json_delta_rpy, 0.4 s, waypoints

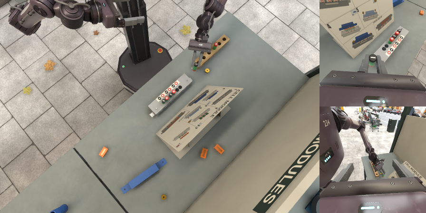R 306 -102 1369, 3 95 -33, 99 2 16, 110. L 450 144 984, 60 -42 -68, -57 -82 0, 19. Base. Camera 808 -242 1976, -23 11 -97, 43 90 0

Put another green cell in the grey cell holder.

{"right": {"position": {"x": -0.2, "y": -1.3, "z": -0.1}}, "left": {"position": {"x": 51.4, "y": -128.0, "z": -36.5}, "rotation": {"roll": -0.2, "pitch": 0.2, "yaw": -23.3}, "grip": 0.00}, "base": {"forward": 0.0, "left": -0.2, "turn_left": 0.0}}
